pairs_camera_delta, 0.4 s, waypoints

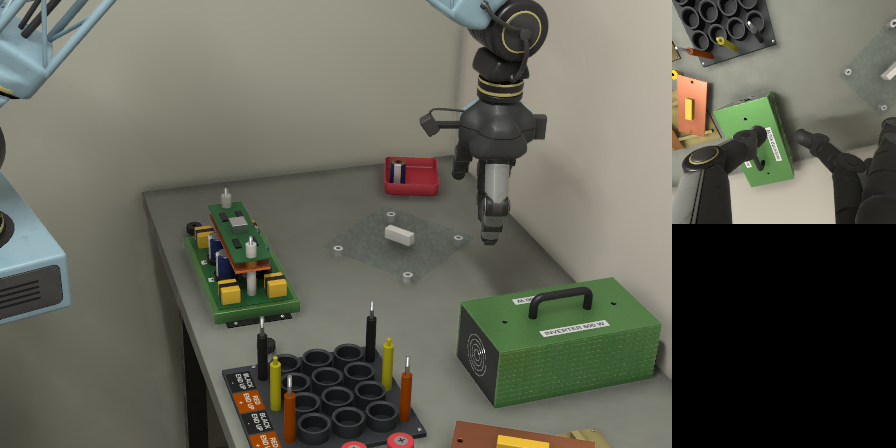R 210 -10 1549, -3 89 46, 1 -46 89, 35, tips 0 -35 175, 30 123 158, 0 24 177, -30 120 161. Base. Camera 922, 2 -88 -47

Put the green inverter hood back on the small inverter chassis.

position x=+94 y=+53 z=-40 rotation rx=-1.0 ry=-15.1 rz=-8.6 grip=-1 thumb thumb_x=+0 thumb_y=+5 thumb_z=+0 index index_x=+0 index_y=+2 index_z=-2 middle middle_x=+0 middle_y=+5 middle_z=+2 ring ring_x=+0 ring_y=+3 ring_z=-3 | base forward=+0 left=+0 turn_left=+0.0
